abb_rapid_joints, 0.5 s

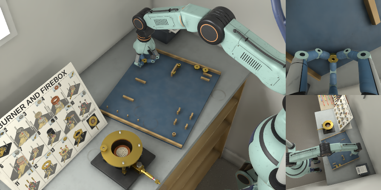R joints 2 62 52 0 60 -35, 667 -22 11, 1 -1 -100, 84 55 0, 19, tips 0 -18 131, 15 8 132, -15 8 132. Torso joints 308. Base. Camera -48 901 1229, 39 -49 -78, -79 -61 0
MoveAbsJ [1.7,62.4,52.3,-0.3,59.6,-34.5], vmax, fine, tool0;
g_MoveTo 18.8;
Set_thumb [0.0,-18.5,131.2];
Set_index [15.0,8.1,132.1];
Set_middle [-14.8,7.6,131.9];
Set_torso [307.6];
Set_base [0.0,0.0,0.0];

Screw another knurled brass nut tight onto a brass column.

MoveAbsJ [1.7,61.3,52.6,-0.3,60.4,-34.6], vmax, fine, tool0;
g_MoveTo 3.8;
Set_thumb [0.0,-14.4,129.0];
Set_index [6.1,3.6,126.9];
Set_middle [-6.2,3.4,126.8];
